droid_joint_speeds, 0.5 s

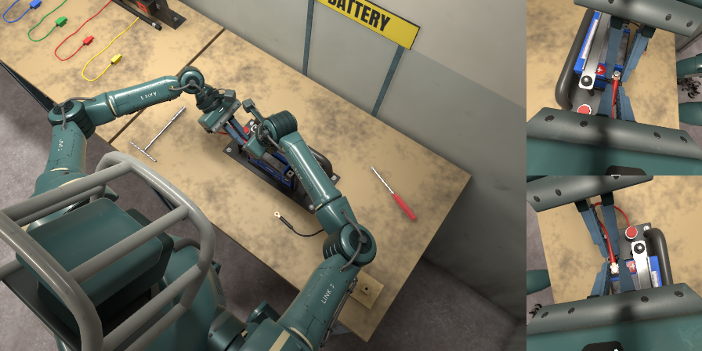R joints 69 2 -77 73 -103 71 -25, 475 139 892, 0 44 -90, 100 2 0, 16. L joints 50 53 -57 92 -73 67 -66, 473 176 886, 0 -71 -71, -100 0 0, 9. Torso joints 390. Base. Camera 115 -216 1861, 29 26 -92, 61 -79 -4

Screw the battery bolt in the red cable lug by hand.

[0.05, -0.08, -0.01, -0.22, 0.22, 0.10, -0.55, 0.92, 0.00, 0.00, 0.00, 0.00, 0.00, 0.00, 0.00, 1.00, 0.000, 0.000, 0.000, 0.000]
